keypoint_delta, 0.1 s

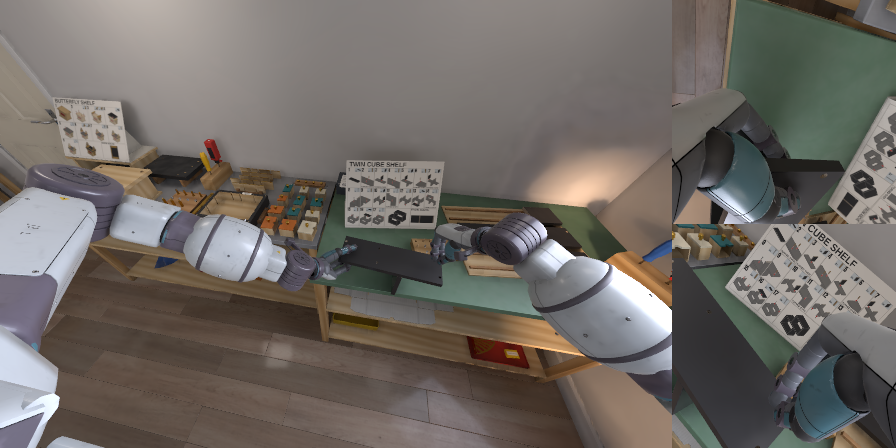R 319 564 416, 0 100 1, -17 -1 98, 0, tips 19 51 152, 31 64 154, 6 63 154. L 54 628 487, 80 0 60, 0 -100 0, 10, tips 21 -38 154, 29 -68 154, 6 -69 153. Base. Camera 754, 0 71 71, 100 0 0

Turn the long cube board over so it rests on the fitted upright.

R500503500500501499500501499t502500500i500499500m500500500 L501503499499511500499491500t501484496i501510496m500505498 B500500500
